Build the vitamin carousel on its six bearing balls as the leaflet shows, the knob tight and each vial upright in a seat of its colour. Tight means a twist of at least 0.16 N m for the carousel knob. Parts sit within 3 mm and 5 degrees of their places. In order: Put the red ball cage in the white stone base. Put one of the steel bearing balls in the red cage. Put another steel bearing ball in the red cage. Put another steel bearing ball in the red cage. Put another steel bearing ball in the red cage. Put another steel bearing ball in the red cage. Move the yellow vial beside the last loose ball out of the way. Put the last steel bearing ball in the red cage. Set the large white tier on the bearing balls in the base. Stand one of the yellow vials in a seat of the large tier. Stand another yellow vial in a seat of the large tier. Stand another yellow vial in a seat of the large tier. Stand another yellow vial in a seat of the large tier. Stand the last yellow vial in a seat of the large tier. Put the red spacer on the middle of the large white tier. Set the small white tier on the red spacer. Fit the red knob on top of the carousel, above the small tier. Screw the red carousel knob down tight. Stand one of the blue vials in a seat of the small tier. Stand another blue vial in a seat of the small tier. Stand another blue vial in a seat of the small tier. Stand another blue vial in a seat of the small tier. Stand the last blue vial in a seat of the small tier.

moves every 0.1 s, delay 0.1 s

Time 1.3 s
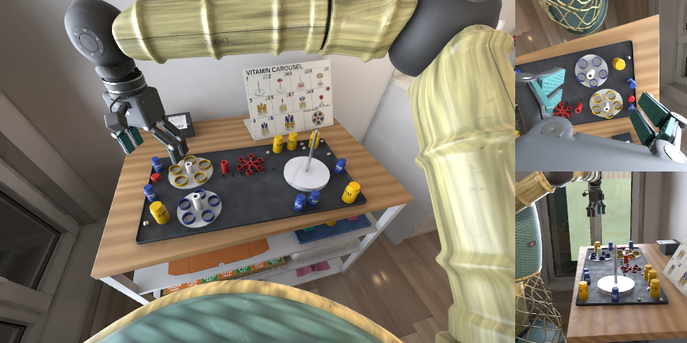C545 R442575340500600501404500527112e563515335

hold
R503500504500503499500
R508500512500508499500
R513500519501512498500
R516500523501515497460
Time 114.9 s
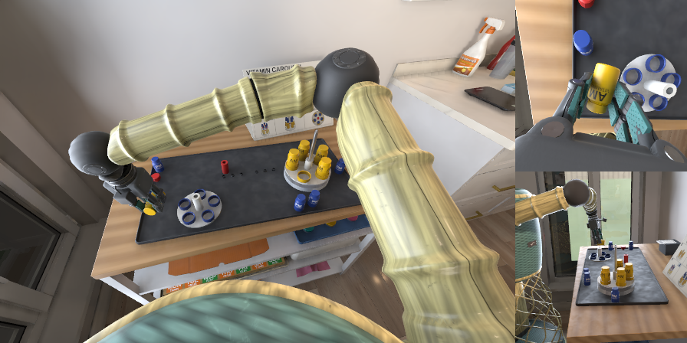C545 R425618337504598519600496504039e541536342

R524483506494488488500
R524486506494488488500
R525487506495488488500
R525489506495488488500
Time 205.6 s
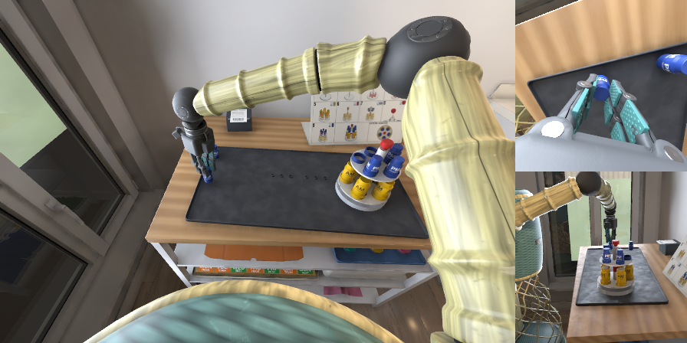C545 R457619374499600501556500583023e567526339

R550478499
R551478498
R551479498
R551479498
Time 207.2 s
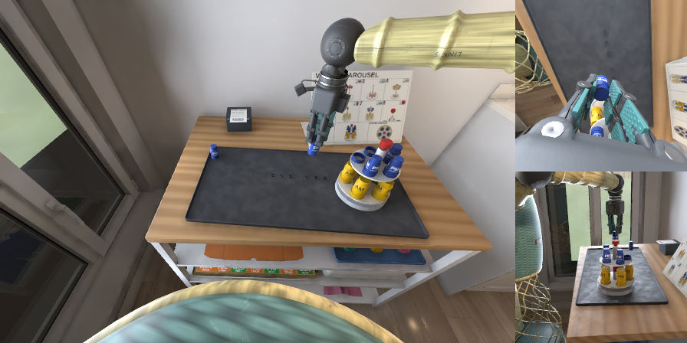C545 R546584371499600501556500583023e641515297

R554499498e528511472
R553500498e525511473
R543500499e519509478
R531500499500501498500e513507485
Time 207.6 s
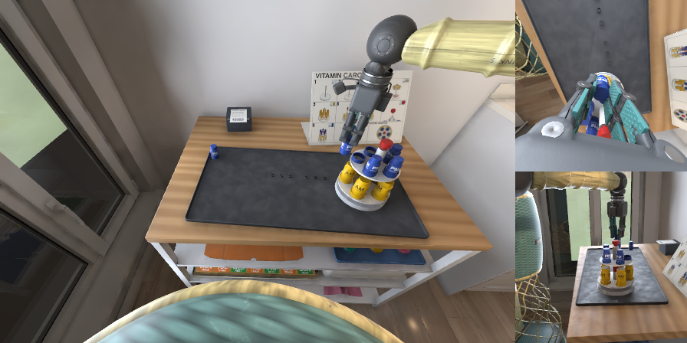C545 R572584371499600501556500583023e656521282

R516500500e506503493
R504500500500500499500
hold
hold
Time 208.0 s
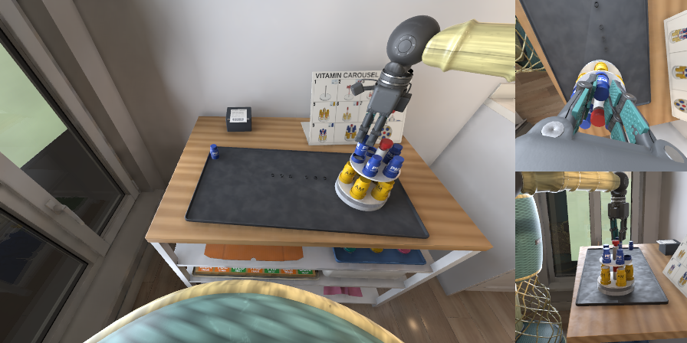C545 R578584371500600501557499582023e658522280

hold
R501505499500500501500
R502510499500500502500
R502511499500500502500
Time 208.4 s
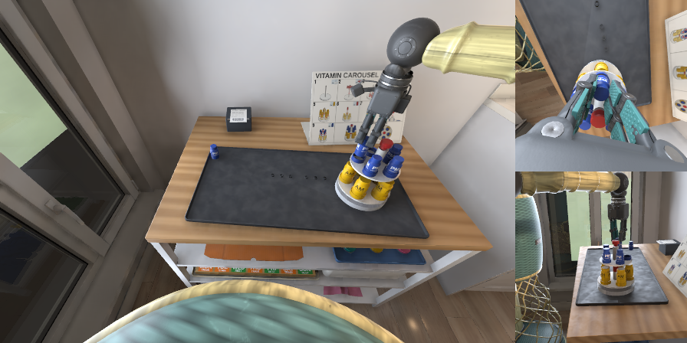C545 R579586370499600501557500582023e659524279

R501509500
R499508500
R499507500
R499504500
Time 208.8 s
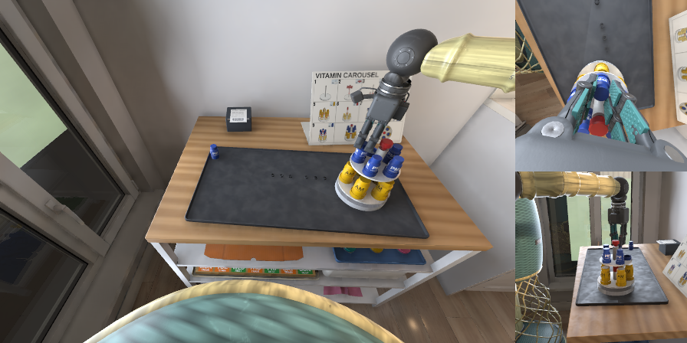C545 R579589370498600501556500583023e660525279

hold
hold
R500500500
hold
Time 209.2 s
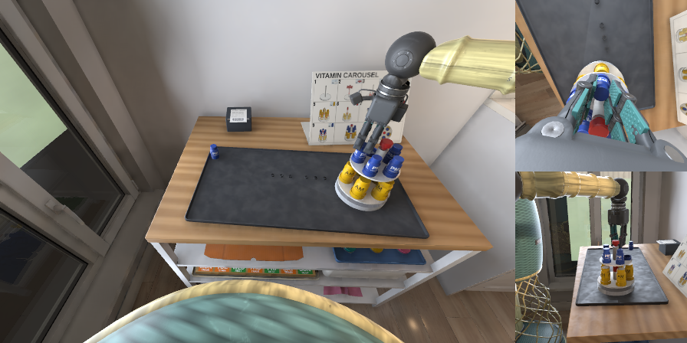C545 R579590370498600501556500583023e660525280

R500500500500500500510
hold
R499500500
hold
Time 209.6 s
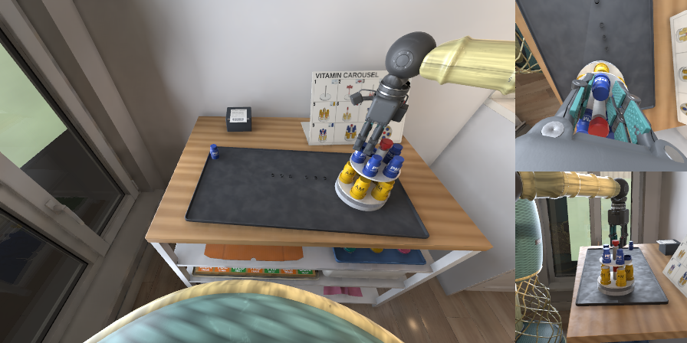C545 R579590370498600501556500583033e660525280

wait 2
R498484500
R494471501
R476476507
R458490514500500500505
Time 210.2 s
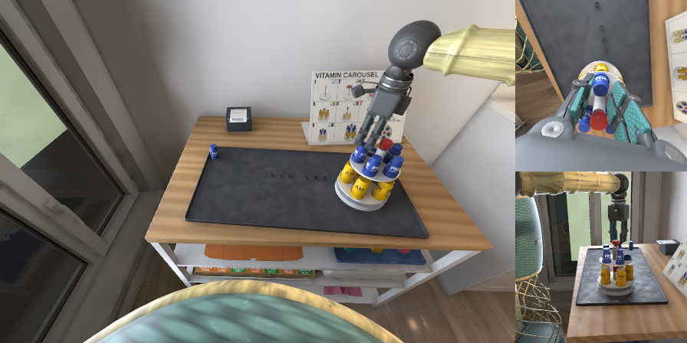C545 R578584370498600501556500583033e658523279

R449498518
R449500517e468492536
R450501515e467494535
R450504516500500500500e466495534
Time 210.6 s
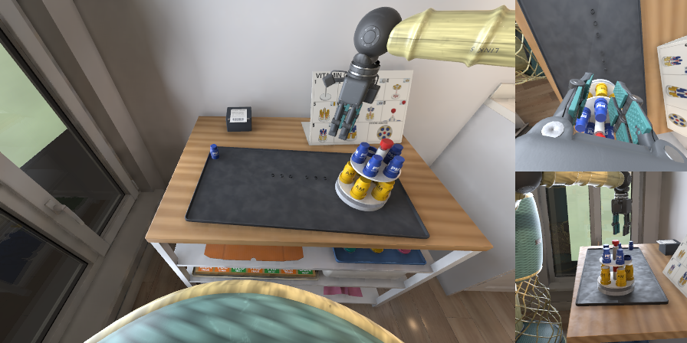C545 R558581377498600501556500583038e646517293

R449507516e464496533
R450510516501500500500e464499532
R452514515
R453518516
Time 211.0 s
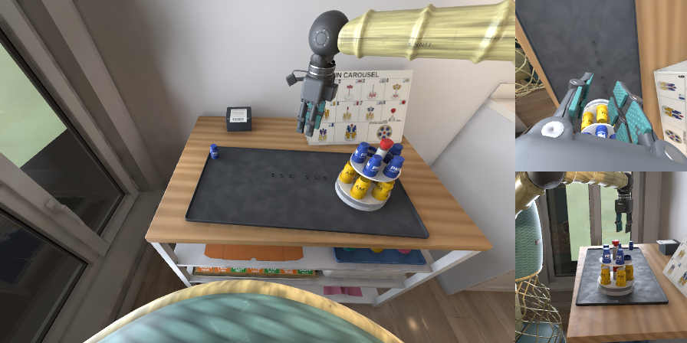C545 R533585385499600501556500583038e626515312

R453520516500500500500
R453519515
R453519515
R453519515
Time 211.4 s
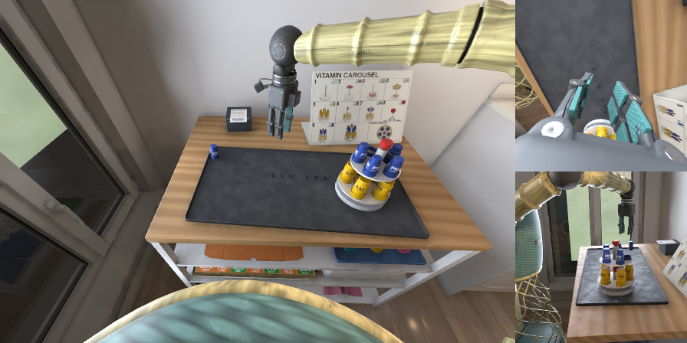C545 R514592390499600500556501583038e612517321

R453520516501500500500
R453520516
R453519516
R454519516
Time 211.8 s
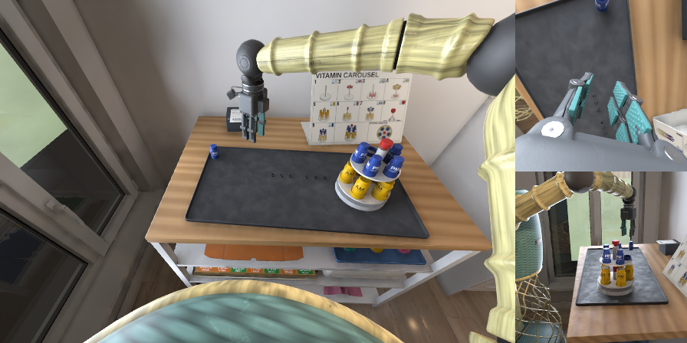C545 R493601397499600500556500583038e593522332

R454519516
R453520515
R454519515
R456518515
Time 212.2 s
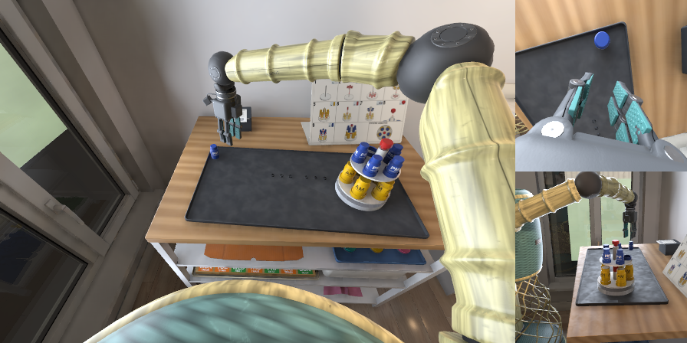C545 R470610404499600500556501583038e567532341

R464515513
R474511509
R488505505501500500500
R498501502
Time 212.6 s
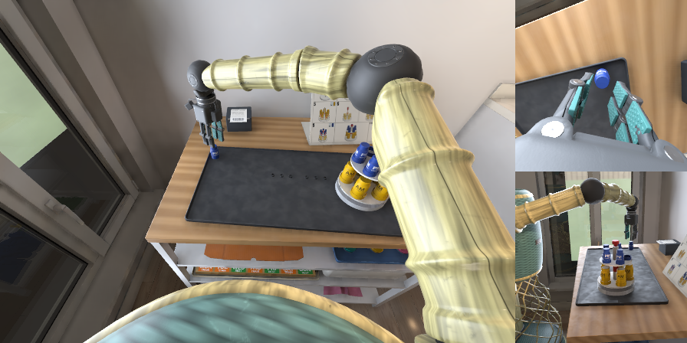C545 R456616409499600500556501583038e555537343

hold
hold
hold
R500508500
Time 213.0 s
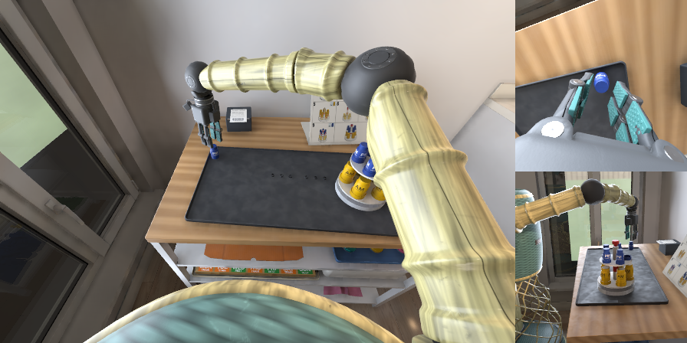C545 R455616409499600500556500583038e554537344

R501516500
R500518500
R500514500
R500508500
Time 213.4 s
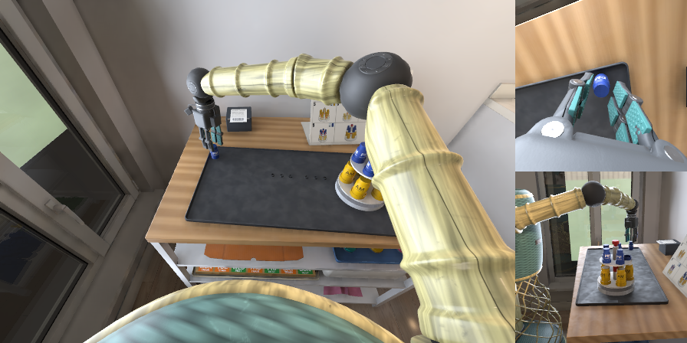C545 R455622409499600500556500583038e554540344

hold
hold
R500499500501499500476
hold
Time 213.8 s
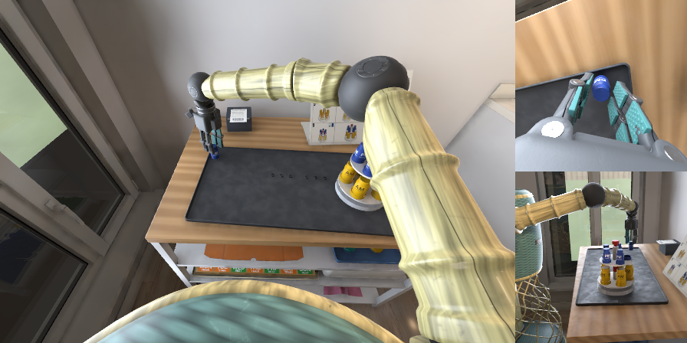C545 R455624409499600500556500583038e554541345

hold
hold
hold
hold
R509490498500502500500
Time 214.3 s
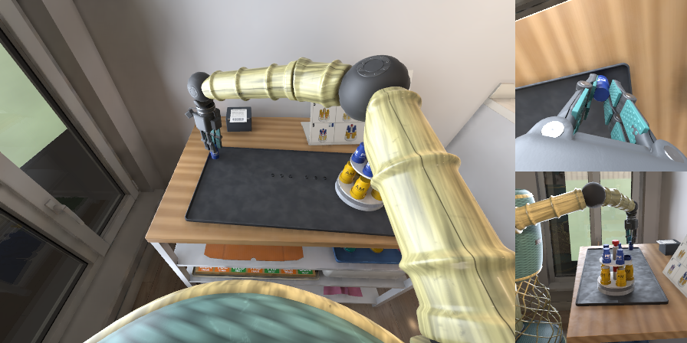C545 R455624410499600501556499583023e554541345

R519480495500503500500
R532477492500504500500
R542480490499506500500
R546481490499507500500
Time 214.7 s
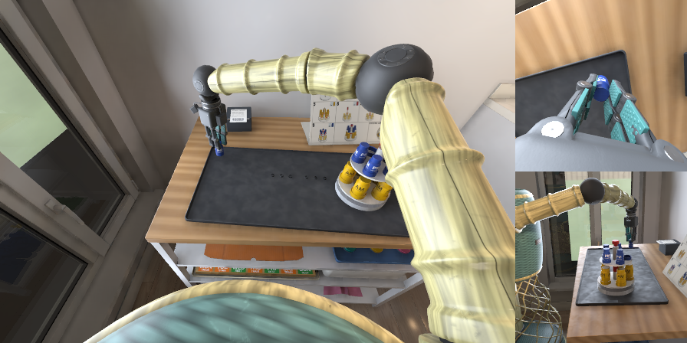C545 R466616407499600502560499580023e568533342

R547482489499508500500
R547482489499508499500
R547482489499507499500
R547482489499507500500
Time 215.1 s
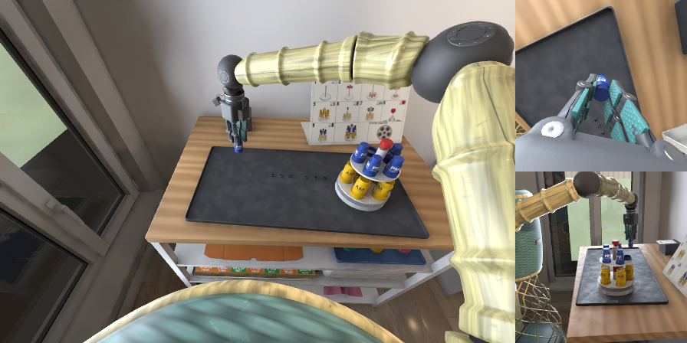C545 R484609403499600502568499573023e582527337

R547482488499507500500
R547481489499507500500
R547482489499507499500
R547482489499507499500
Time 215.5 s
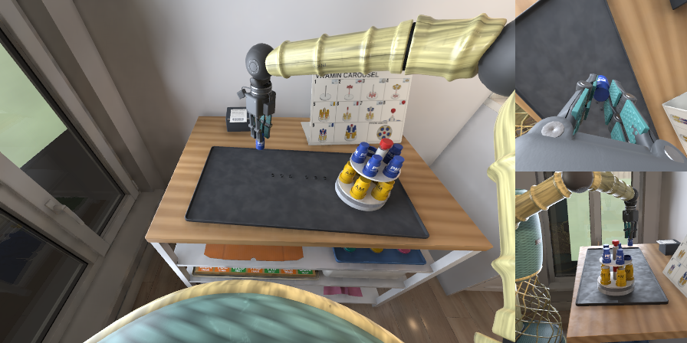C545 R507600398499600502576499565023e605519326

R546482489499507500500
R546482490499507500500
R547482490499507500500
R547482489499508500500
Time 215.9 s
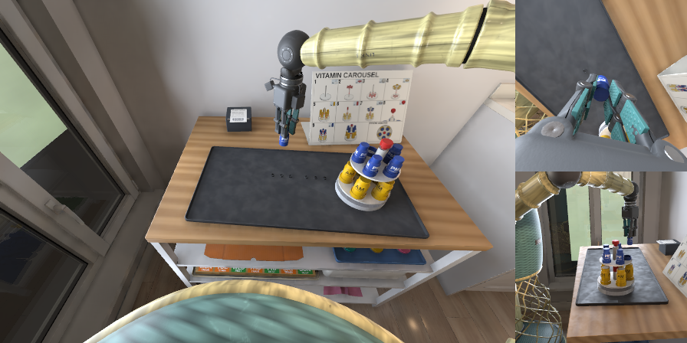C545 R525593394499600502582500558023e617515317

R547482489500508499500
R547485489500507499500
R548488489499507499500
R549493488499507500500
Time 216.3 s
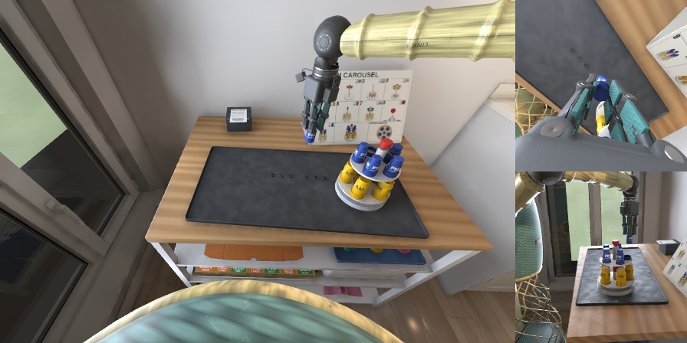C545 R546586389500600502588499548023e632512305

R549495489500507500500
R550496489500507500500
R549499488499507499500
R549500489499507499500
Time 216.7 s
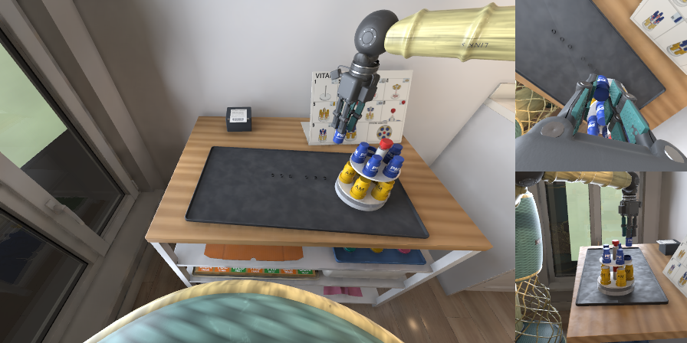C545 R568583384499600502592500538023e645513291

R546500490500507499500
R537500491500506500500
R526499493500504500500
R513499497
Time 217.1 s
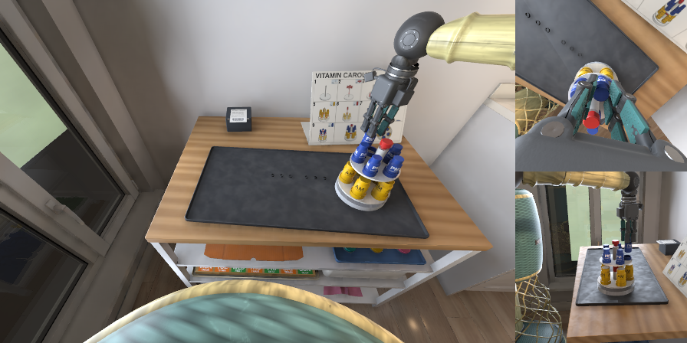C545 R588583380499600501596500528023e655516280

hold
R499500500
hold
hold
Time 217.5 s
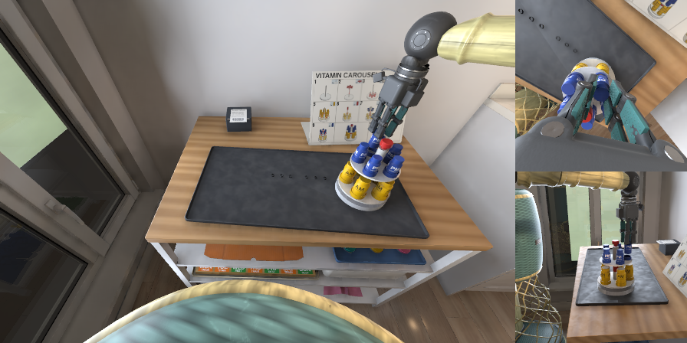C545 R591583379500600501596500527023e657516277

hold
hold
hold
hold
R499505499
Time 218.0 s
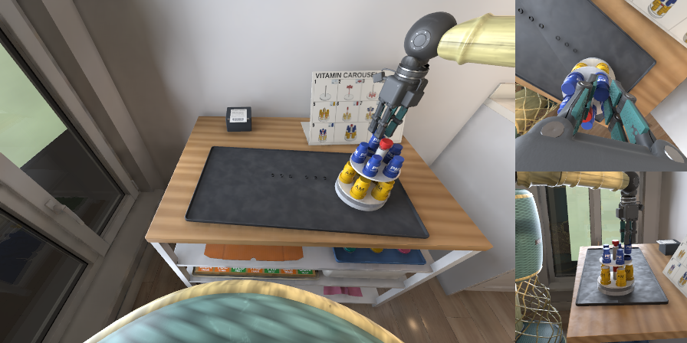C545 R591583379500600501596500527023e657516277

R498510498
R499511498501500500500
R500509499
R500508499
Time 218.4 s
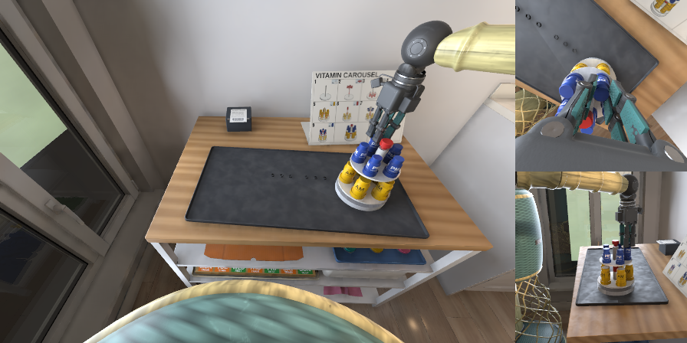C545 R591587378500600502596499527023e657517277

R500508500
R500505500
hold
hold
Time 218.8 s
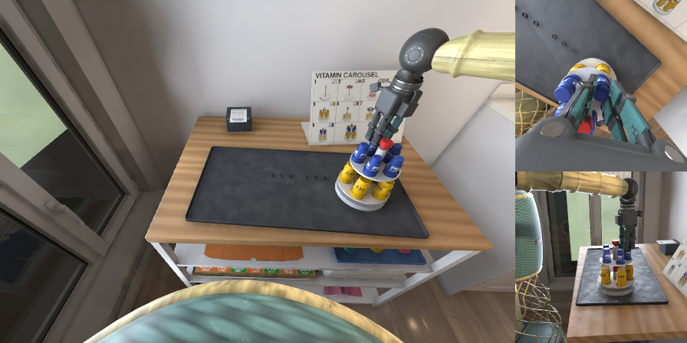C545 R591590378500600502596500527023e658519277

R499500500
R499500500500500500510
hold
hold
hold
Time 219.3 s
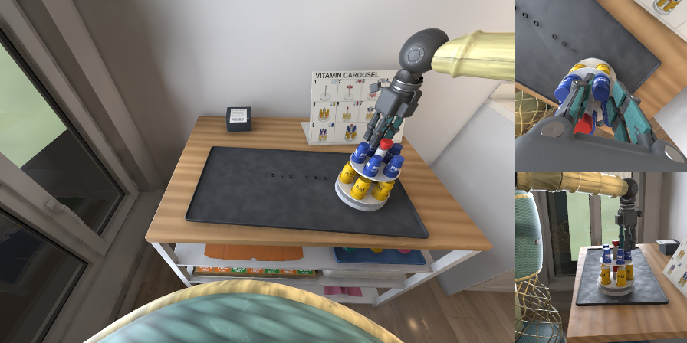C545 R591590378500600502596500527033e658519277

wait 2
R500486500
R500471501500500500537e497493498
R504461499
R510459496
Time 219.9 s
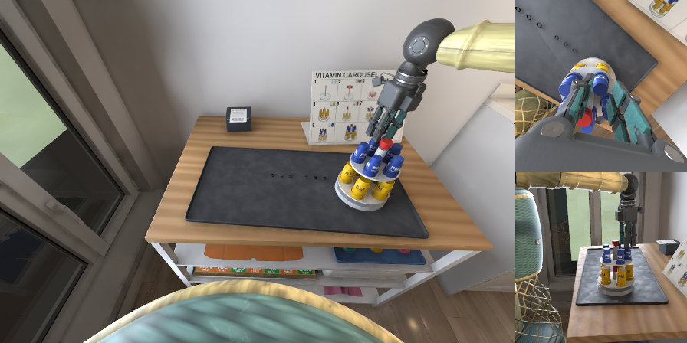C545 R591584378500600502596500527038e657517277

R522467487
R532477478
R537483473
R535485474
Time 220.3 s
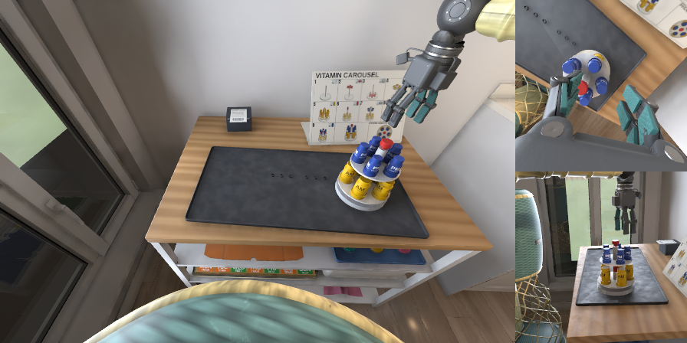C545 R603568371500600503596500527070e663515263

R527488480
R519491486
R509495493
hold
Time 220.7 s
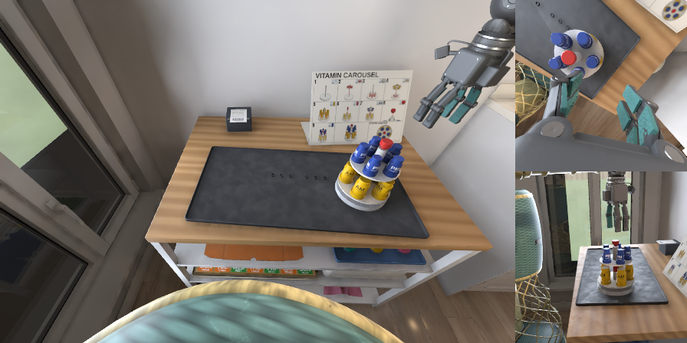C545 R614564363500600503596500527070e667517254

R499500500
hold
hold
hold
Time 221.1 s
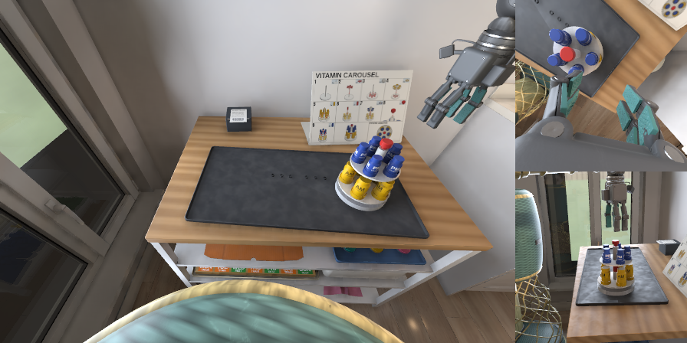C545 R614564363500600502596499527070e667517254

hold
hold
hold
hold
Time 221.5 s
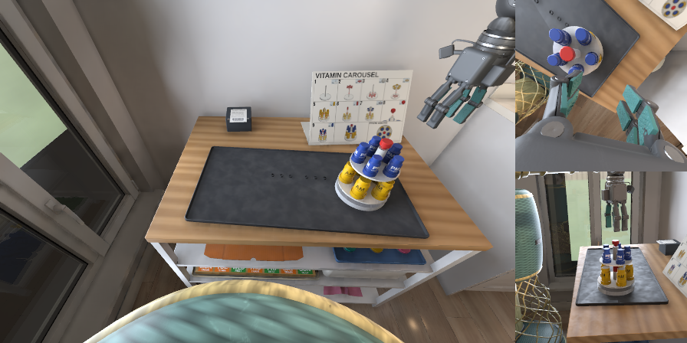C545 R614564363500600502596499527070e667517254

hold
hold
hold
hold
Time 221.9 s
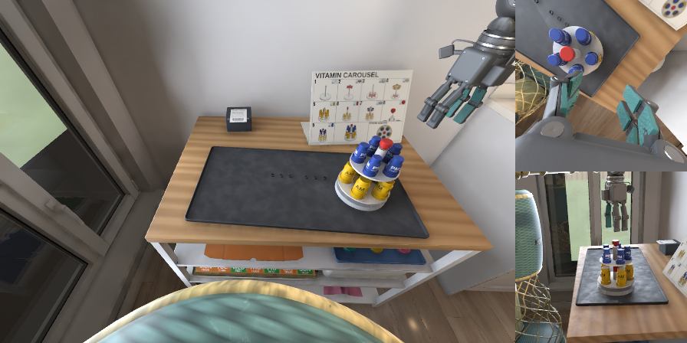C545 R614564363500600502596499527070e667517254

done
